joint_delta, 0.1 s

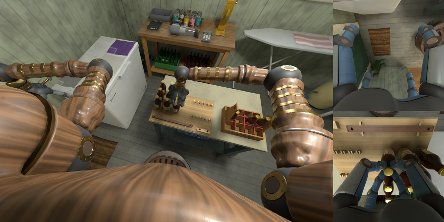R joints 24 79 -106 109 75 -78 47, 555 20 162, -1 0 -100, 76 65 0, 21, tips 0 -20 178, 20 -1 179, 1 20 178, -20 0 179. L joints 19 69 84 97 -70 -98 13, 334 811 236, -1 0 -100, 61 -80 0, 195, tips 0 110 179, 110 0 179, 0 -110 179, -110 0 179. Torso joints 455. Base. Camera 101 15 880, 45 9 -89, 19 -98 0

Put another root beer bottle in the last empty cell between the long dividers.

R500500500500500500500485t500516490i473501484m500473484r527500483 B500500500
